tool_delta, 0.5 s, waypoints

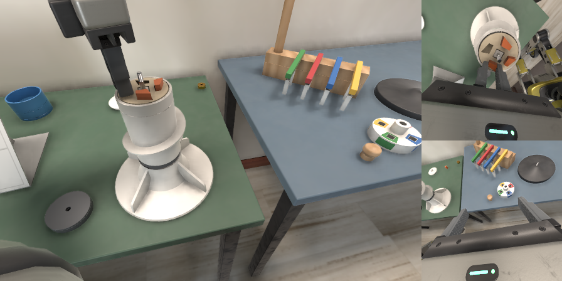R 418 92 153, -21 65 73, 96 0 28, 110. L -135 162 284, 0 100 0, 53 0 -85, 18. Base. Head 23 45. Camera 410, 0 71 71, 100 0 0

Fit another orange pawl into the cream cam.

R511500491 L500500501500500501515 B500500500
